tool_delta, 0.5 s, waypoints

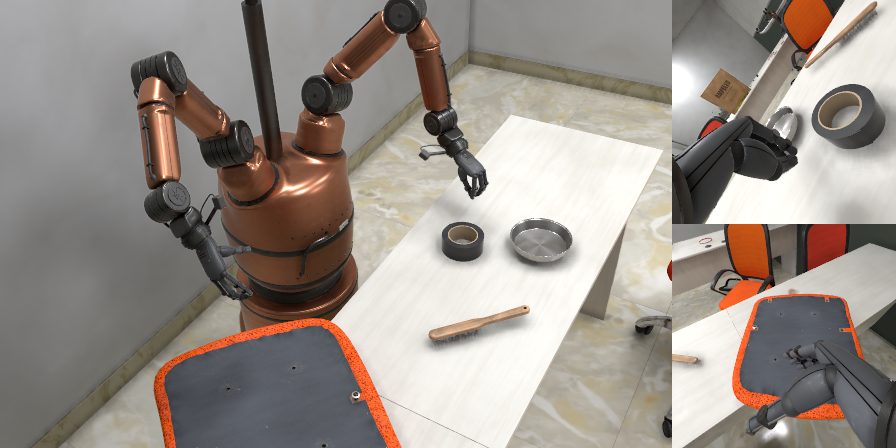R -257 958 1070, 66 66 35, 2 44 -90, 81, tips 13 -10 103, 18 89 104, 3 90 105, -11 90 102. L 284 1134 1530, 9 99 -12, -63 15 76, 0, tips 12 -36 103, 18 -46 106, 3 -44 105, -11 -46 103. Camera 1241, -5 62 78, 100 7 0

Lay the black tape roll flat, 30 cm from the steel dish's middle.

R500500500 L588497515500503522543t500525501i499479500m500478501r500479500
